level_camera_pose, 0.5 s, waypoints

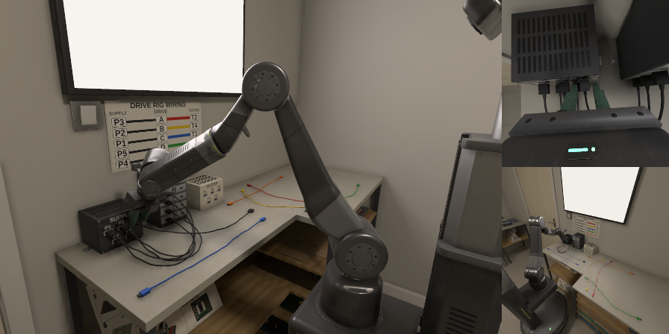R -343 381 805, -41 86 30, 58 0 81, 29. Base. Camera 459, 0 25 97, 100 -2 0
R414595451459586530558500581029 B500500500

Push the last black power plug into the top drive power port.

R446583461476586544588500548029
